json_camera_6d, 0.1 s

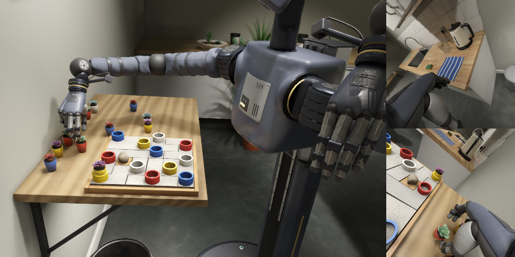R -388 12 1019, -6 90 43, -3 43 -90, 54, tips 15 12 125, 24 81 126, 6 82 125, -10 40 66, -21 39 60. L 218 37 464, -6 90 43, 63 -30 72, 96, tips 15 12 123, 21 -106 124, 4 -106 125, -13 -107 122, -28 -104 102. Camera 1410, 6 -90 -43
{"right": {"position": [-0.388, 0.012, 1.019], "rotation": [0.998, 0.064, -0.004, -0.032, 0.431, -0.902], "gripper": 0.054, "thumb": [0.015, 0.012, 0.125], "index": [0.024, 0.081, 0.126], "middle": [0.006, 0.082, 0.125], "ring": [-0.010, 0.040, 0.066], "little": [-0.021, 0.039, 0.060]}, "left": {"position": [0.218, 0.037, 0.464], "rotation": [-0.776, -0.314, 0.547, 0.627, -0.302, 0.718], "gripper": 0.096, "thumb": [0.015, 0.012, 0.123], "index": [0.021, -0.106, 0.124], "middle": [0.004, -0.106, 0.125], "ring": [-0.013, -0.107, 0.122], "little": [-0.028, -0.104, 0.102]}}

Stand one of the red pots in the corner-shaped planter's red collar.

{"right": {"position": [-0.389, 0.019, 1.023], "rotation": [0.998, 0.065, -0.005, -0.032, 0.431, -0.902], "gripper": 0.048, "thumb": [0.015, 0.017, 0.125], "index": [0.024, 0.076, 0.126], "middle": [0.006, 0.077, 0.125], "ring": [-0.010, 0.040, 0.066], "little": [-0.022, 0.039, 0.059]}, "left": {"position": [0.218, 0.037, 0.464], "rotation": [-0.775, -0.315, 0.548, 0.629, -0.302, 0.717], "gripper": 0.096, "thumb": [0.015, 0.012, 0.123], "index": [0.021, -0.106, 0.124], "middle": [0.004, -0.106, 0.125], "ring": [-0.013, -0.107, 0.122], "little": [-0.028, -0.104, 0.102]}}
